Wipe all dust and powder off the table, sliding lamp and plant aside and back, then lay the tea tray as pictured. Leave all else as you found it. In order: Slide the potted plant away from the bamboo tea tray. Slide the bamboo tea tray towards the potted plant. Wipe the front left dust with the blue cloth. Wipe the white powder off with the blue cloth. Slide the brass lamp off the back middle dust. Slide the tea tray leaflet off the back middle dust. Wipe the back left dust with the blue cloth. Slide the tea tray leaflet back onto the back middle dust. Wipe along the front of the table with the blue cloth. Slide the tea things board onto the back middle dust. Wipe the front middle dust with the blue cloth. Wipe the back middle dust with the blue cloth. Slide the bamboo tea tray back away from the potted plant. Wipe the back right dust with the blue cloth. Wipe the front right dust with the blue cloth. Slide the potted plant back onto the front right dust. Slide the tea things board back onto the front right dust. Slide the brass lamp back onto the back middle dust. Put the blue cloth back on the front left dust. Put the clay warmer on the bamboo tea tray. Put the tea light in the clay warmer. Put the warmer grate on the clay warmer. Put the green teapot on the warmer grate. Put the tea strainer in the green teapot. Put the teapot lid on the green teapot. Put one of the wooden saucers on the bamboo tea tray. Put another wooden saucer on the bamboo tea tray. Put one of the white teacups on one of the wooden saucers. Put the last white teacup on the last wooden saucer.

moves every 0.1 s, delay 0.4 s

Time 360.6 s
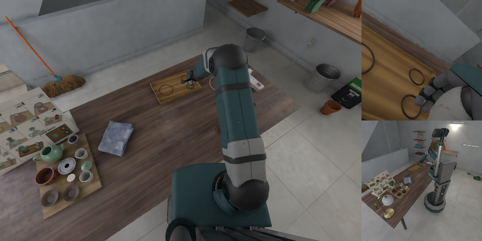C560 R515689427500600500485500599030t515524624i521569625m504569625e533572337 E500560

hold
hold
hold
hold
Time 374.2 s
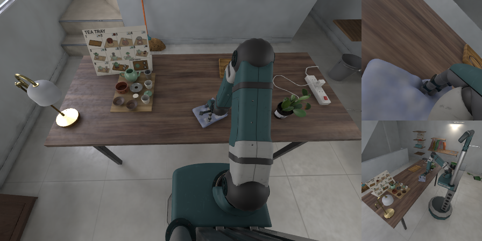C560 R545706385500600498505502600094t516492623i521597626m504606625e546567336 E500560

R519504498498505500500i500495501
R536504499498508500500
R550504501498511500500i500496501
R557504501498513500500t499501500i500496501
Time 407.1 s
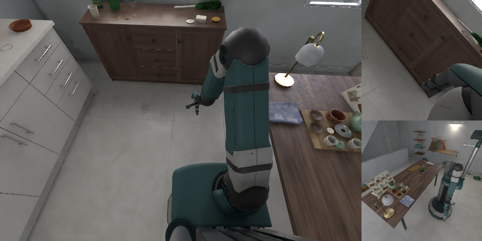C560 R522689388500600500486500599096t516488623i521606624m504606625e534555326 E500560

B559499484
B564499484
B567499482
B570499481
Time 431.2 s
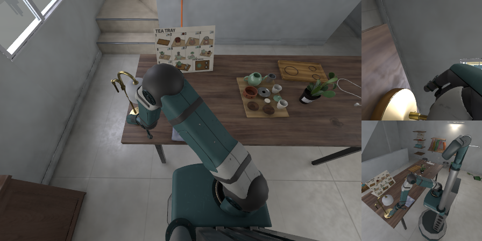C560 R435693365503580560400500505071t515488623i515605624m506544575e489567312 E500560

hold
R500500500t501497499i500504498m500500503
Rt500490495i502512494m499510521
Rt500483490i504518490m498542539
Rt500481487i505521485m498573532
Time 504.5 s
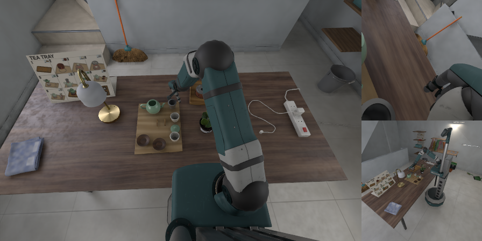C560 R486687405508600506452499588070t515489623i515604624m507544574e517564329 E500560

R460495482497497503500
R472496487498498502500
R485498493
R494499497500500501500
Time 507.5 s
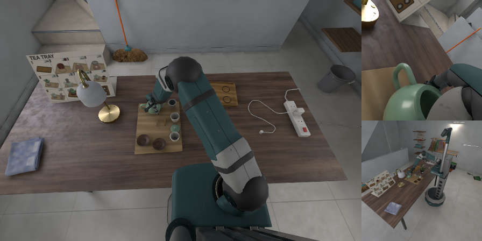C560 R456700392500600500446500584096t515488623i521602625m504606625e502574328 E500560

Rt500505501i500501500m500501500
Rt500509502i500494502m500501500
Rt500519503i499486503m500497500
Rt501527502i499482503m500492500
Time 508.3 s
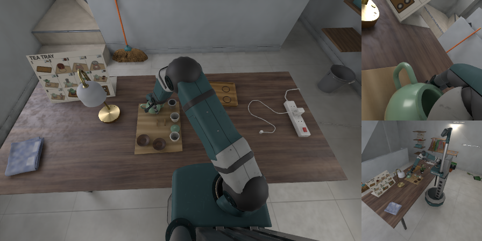C560 R456700392500600500446500584085t515497625i521598626m504596625e502574328 E500560

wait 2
R500487500
R501474501
R508463504500501500500
R518461507500503500500
R531470514500506500500
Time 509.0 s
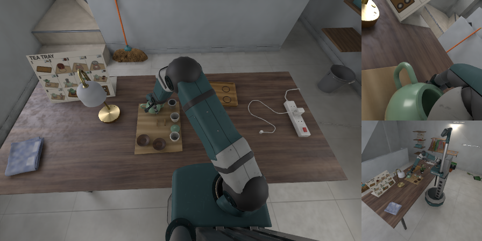C560 R456698392500600500446500584084t515498625i521598626m504596625e502573327 E500560

R542484519500509500500
R548495522500510500500
R550497523500510500500
R550498523500510500500
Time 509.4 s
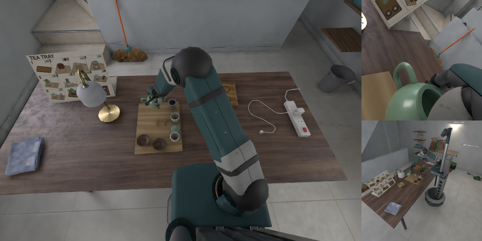C560 R464684395500600500450500587084t515498625i521598626m504596625e509563324 E500560

R551499523500510500500
R551499523500510500500
R551498523500510500500
R551498522500510500500
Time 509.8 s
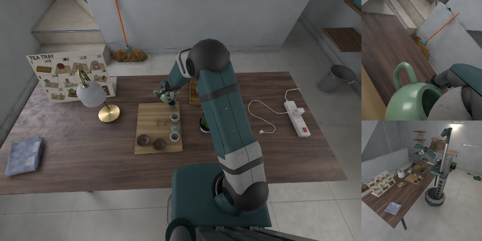C560 R481683403500600500462500592084t515498625i521598626m504596625e516561326 E500560

R551499522500509500500
R551499523500509499500
R551498522500509500500
R550498522501509500500t500527500m501492500
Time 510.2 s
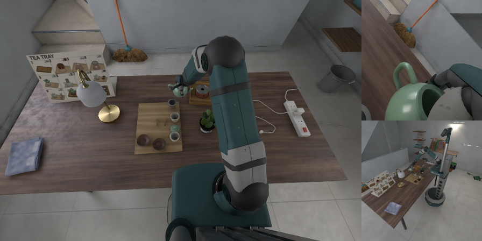C560 R504682414500600500478500598084t515498625i521598626m504596625e527562331 E500560

R547498520501508500500
R538499516500507500500
R527499511500504500500
R514499505
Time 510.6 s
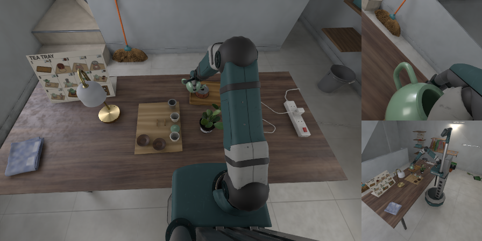C560 R525682423500600500491500600084t515498625i521598626m504596625e536565334 E500560

hold
R502499500501500500500
R501499500
hold
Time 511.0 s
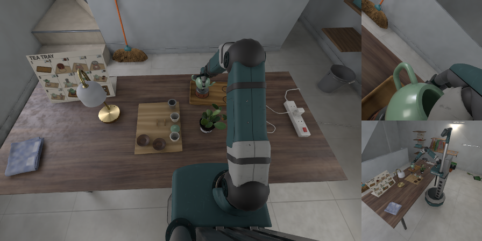C560 R536682428500600500498500600084t514498625i521598626m504596625e541568336 E500560

R500500500
R500507499
R500514499
R499515499
R499512500
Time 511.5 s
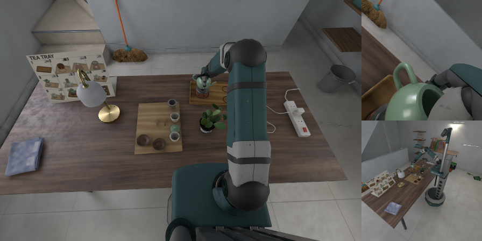C560 R536682428500600500498500600084t514498625i521598626m504596625e542568336 E500560

R500510499
R500508499
hold
R500500500
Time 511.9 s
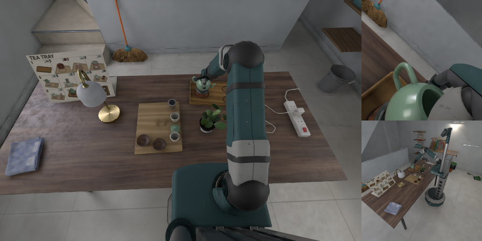C560 R536688428500600500498500600084t514498625i521598626m504596625e542571338 E500560

hold
hold
Rt502520501i499491502m500495501
Rt502516501i499494501m500497500
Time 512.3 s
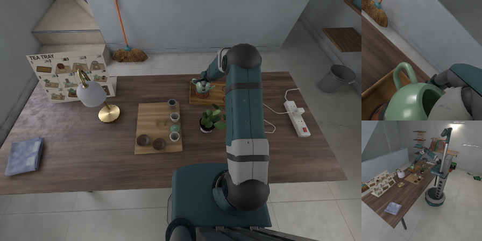C560 R536690428500600500498500600084t514498625i521598626m504596625e542573339 E500560

R500499500500496497500t502512501i499495501m500497500
R499499500500491494500t501509501i499496501
R498499500501489492500t500507501i500497501m501497500
R498499499501489492500t499506501i500497501m501498501
R499499499501490493500t499505501i500498501
R499500500502490493500i500497501m500499500
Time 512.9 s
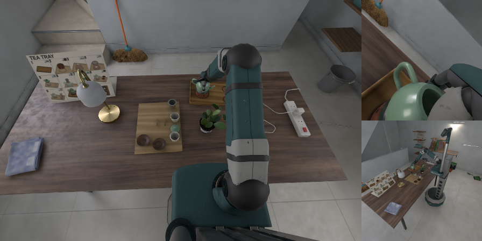C560 R536690428503600500494500600085t516498625i521599626m504597625e541573339 E500560

R499500499502489492500t499505501
R499500498502489492500i500497501
R499500499502490492500m499500500
R499501499502491493500t500504501i500498501
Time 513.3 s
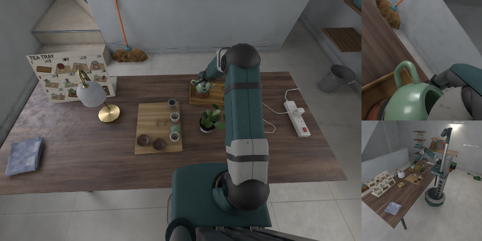C560 R536690428514599503479500598088t515496625i521602626m505597626e540573339 E500560

R500501499502494495500t500501500i500499500m500499500
Rt500499500i500501500m501501500
Rt500497500i500502499m501504500
Rt500496499m500506500
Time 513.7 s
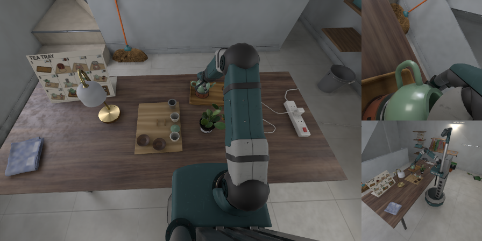C560 R536690428524597510464500593088t515496625i521601626m504597626e540572339 E500560

R500501500t500494499i500504499m500507500
Rt500495498i500505498
Rt501496499i501506498
Rt500499500i500504499
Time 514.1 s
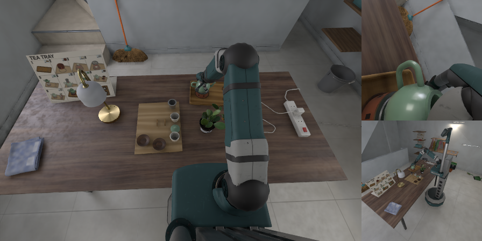C560 R536690428526596512460499592093t515493624i521601626m505600626e540572339 E500560

Ri500503499m500501499
hold
hold
hold
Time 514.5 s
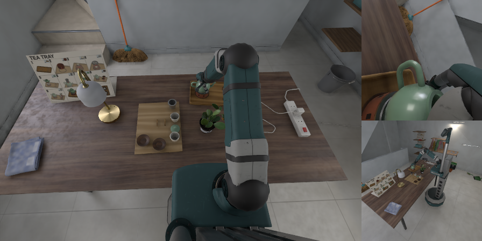C560 R536690428526596512460500592096t515487623i521603625m505605626e540572339 E500560

hold
R500491500
R500482500
R500474499
R500471500
R500475500
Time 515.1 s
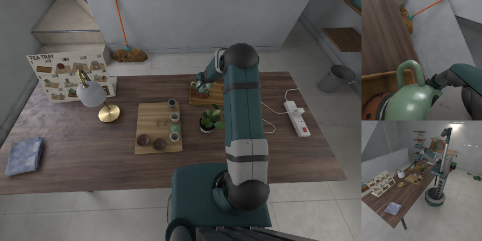C560 R536690428526596512460500592096t515488623i521606624m505606625e540571338 E500560

R500483500
R500492500
hold
hold
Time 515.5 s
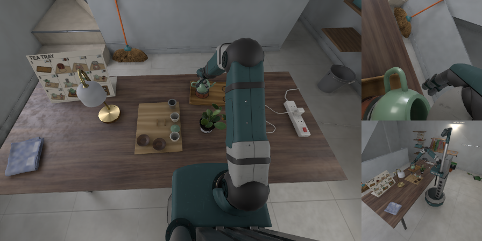C560 R536681428526596512460499592096t515488623i521606624m505606625e540566335 E500560

R501500500
Ri499499500m499493501
Ri497499500m499467495
Ri496500500m501445473
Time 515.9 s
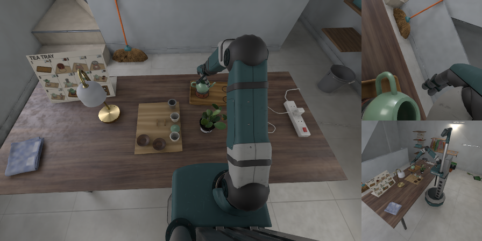C560 R536676428526596512460500592096t515488623i521606624m505606625e540563333 E500560

Ri496500500m502450456
Ri497500500m502473461
Rm501492479
Rm501498493
Rm500499494
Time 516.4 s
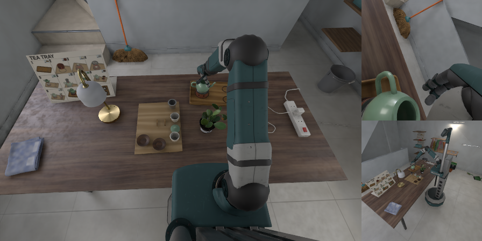C560 R536676428526596512460500592085t515488623i518606624m504571618e540563333 E500560

R498500499t500505501i500495501
R490501494499500502500t500512501i500488501m500500497
R480502489499501503500t500513501i500487501
R469504482499501505500t500511500i500491499
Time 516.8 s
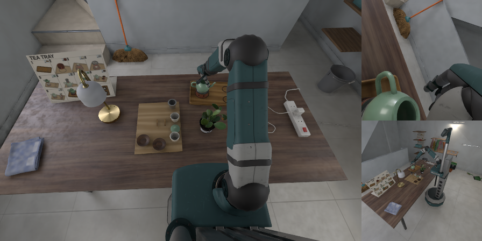C560 R536676428526596512460500592071t515488623i515605624m506544579e540563333 E500560

R462506477498501506500t500505500i500499500m500500499
R458506475497501507500t500503500i500499500m500501500
R457506475497501507500m500500501
R456507475497501507500m500500501
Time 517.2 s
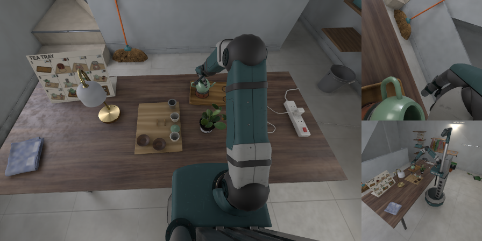C560 R530677424523597511461499592052t515500624i515591626m506543574e537562332 E500560

R456506475497501507500
R456506475497501507500
R456507474497500507500
R459508476497500506500
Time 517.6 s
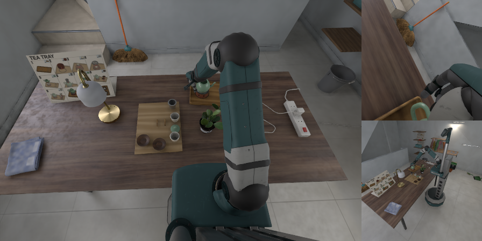C560 R513680414514599507462499593047t515504624i515589626m506544575e529560329 E500560

R465510479497500505500
R476514486498500503500
R487516493499500502500
R495511498
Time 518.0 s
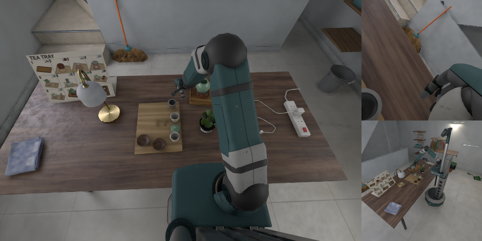C560 R495683403504600503463499593047t515504624i515589626m506544575e522559327 E500560

R498504499
hold
hold
R500509500
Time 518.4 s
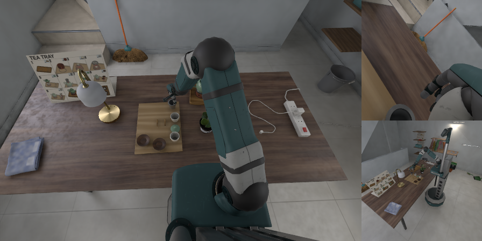C560 R486688399500600500463500593047t515504624i515589626m506544575e518562328 E500560

R500517500
R500519500
R500516500
R500515500
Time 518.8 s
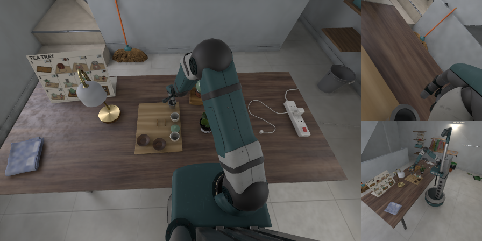C560 R486689398500600500463500593047t515504624i515589626m506544575e517563329 E500560

R500513500
R500507500
R501502500
hold
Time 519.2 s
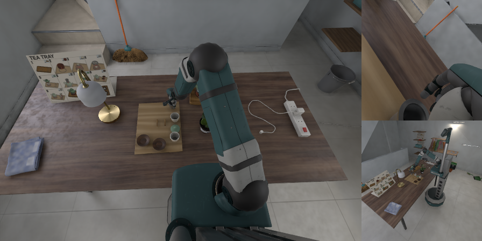C560 R486696398500600500463500593047t515504624i515589626m506544575e516568332 E500560

Rt500506500i500495500
Rt500512500i500489500
Rt500512500i500489500
Rt500511500i500489500
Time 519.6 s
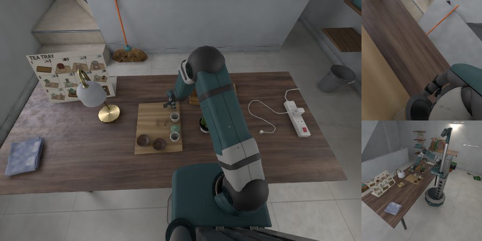C560 R486699398500600500463500593047t515504624i515589626m506544575e516570333 E500560

Rt500509500i500489500
Rt500508500i500495500
Rt500498500
Rt500502499i500495499m500500498
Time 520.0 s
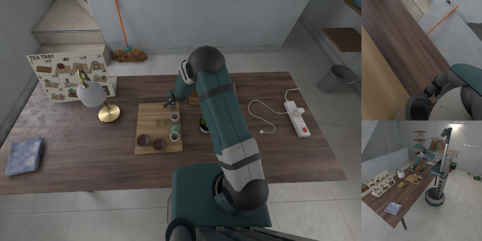C560 R486699398500600500463500593032t515514624i515580626m506544575e516570333 E500560

Rt501505499i501491498m500500497
Rt501507499m500500497
Rt501509499i501492499m500500497
Ri500493499m500500497
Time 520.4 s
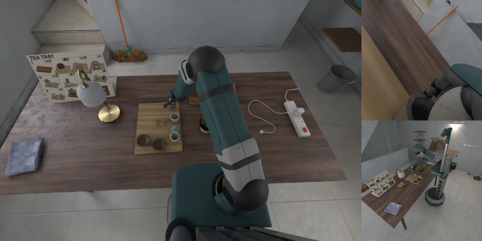C560 R486699398500600500463500593025t515518625i515573626m506544574e516570333 E500560

Rm500500497
Rm500500497
hold
R500498500t500507499i501492499m500500497
R500488500
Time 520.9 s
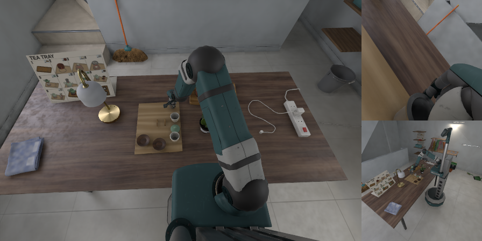C560 R486699398500600500463500593023t515519624i515572625m506544570e516570333 E500560

R501476500t500508499m500500497
R506464503500501500500
R514458508499503500500
R525462515499506500500m500501499
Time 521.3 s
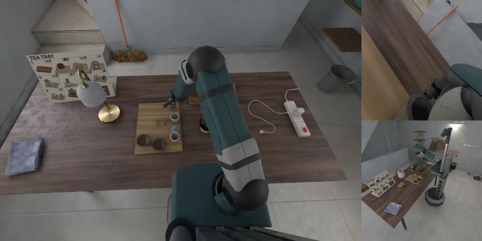C560 R486698398500600500463500593023t515519624i515572625m506544566e516568332 E500560

R535472521500508500500
R540479525500509500500
R543482526500509500500
R544484526500509499500
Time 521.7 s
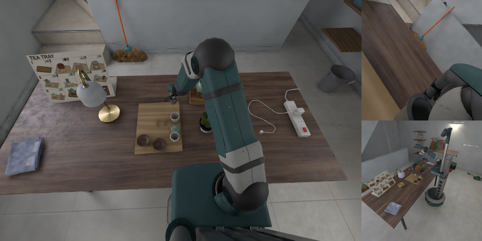C560 R490683401500600500466500594023t515519624i515572625m506544564e522558326 E500560

R544484526500508499500
R544484526500508500500
R544484526500509500500
R543484525500508500500
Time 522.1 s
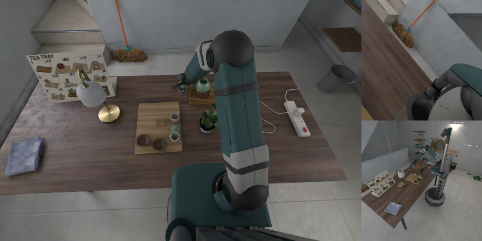C560 R504675409500600500477500597024t515519624i515572625m506545563e528556326 E500560

R541485523500507500500
R532488518500505500500
R522492512501504500500
R513496507
